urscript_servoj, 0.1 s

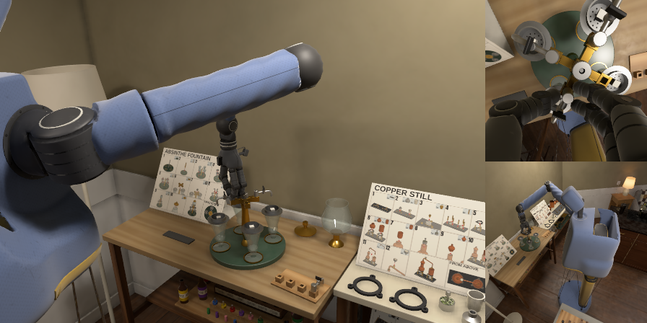R joints 105 44 -118 107 -71 5 -84, 736 -288 246, 0 0 -100, -57 -82 0, 18, tips 0 -21 176, 15 19 178, -15 19 178. Torso joints 905. Base. Camera -539 -864 891, 87 36 -35, 36 -93 -6
servoj([1.8399, 0.7749, -2.0597, 1.8706, -1.2349, 0.0922, -1.4700])
rq_move(225)
set_thumb([0.000, -0.021, 0.176])
set_index([0.015, 0.019, 0.178])
set_middle([-0.015, 0.019, 0.178])
set_torso([0.905])
set_base([0.000, 0.000, 0.0000])

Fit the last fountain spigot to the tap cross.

servoj([1.8564, 0.7706, -2.0763, 1.8742, -1.2257, 0.1013, -1.4651])
rq_move(224)
set_thumb([0.000, -0.022, 0.176])
set_index([0.015, 0.020, 0.178])
set_middle([-0.015, 0.020, 0.178])
set_torso([0.904])
set_base([0.000, 0.000, 0.0002])
